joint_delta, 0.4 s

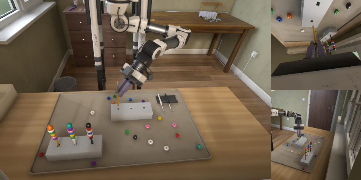R joints -85 81 89 132 -95 -53 17, 659 -21 922, 36 -61 -70, 87 50 1, 11. Torso joints 615. Base. Camera 1180 -34 1366, -76 12 -63, 11 99 5

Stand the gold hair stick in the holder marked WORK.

R501496509499508502501489 B500500500
